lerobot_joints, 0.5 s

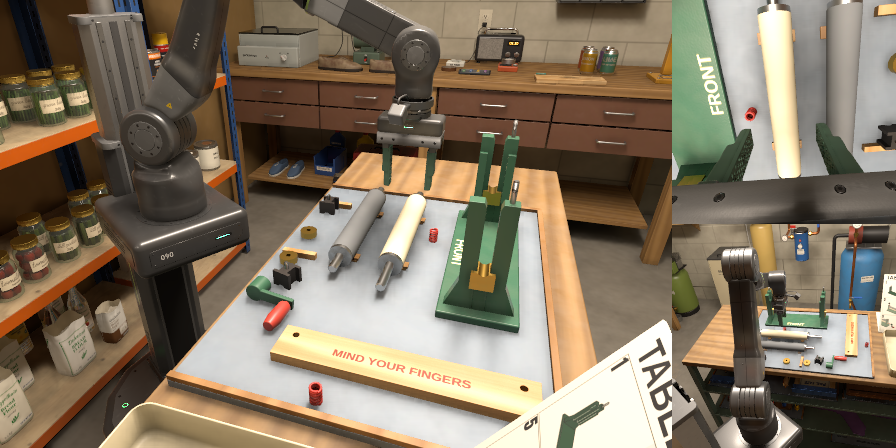R joints -40 37 79 0 64 -81, 499 287 138, 0 0 -100, -85 -52 0, 64. Torso joints 470. Base. Camera 1025 -314 468, -68 56 -47, 64 77 -1
{"j1.pos": -40.1, "j2.pos": 36.8, "j3.pos": 79.1, "j4.pos": 0.3, "j5.pos": 64.1, "j6.pos": -81.3, "grip.pos": 58, "t1.pos": 469.7, "forward.pos": 0.0, "left.pos": 0.0, "turn_left.pos": 0.0}

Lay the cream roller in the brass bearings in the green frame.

{"j1.pos": -40.2, "j2.pos": 42.7, "j3.pos": 82.5, "j4.pos": -0.3, "j5.pos": 54.7, "j6.pos": -81.1, "grip.pos": 58, "t1.pos": 469.7, "forward.pos": 0.0, "left.pos": 0.0, "turn_left.pos": 0.0}
